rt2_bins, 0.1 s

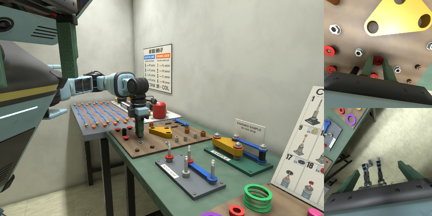R 398 -168 311, 0 0 -100, 0 -100 0, 110. L 379 427 22, 0 0 -100, 55 -83 0, 27. Base. Camera 558 -380 317, -9 97 -22, 100 9 -1

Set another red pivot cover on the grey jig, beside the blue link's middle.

0 128 128 128 128 128 128 0 129 127 137 128 128 128 255 128 128 128
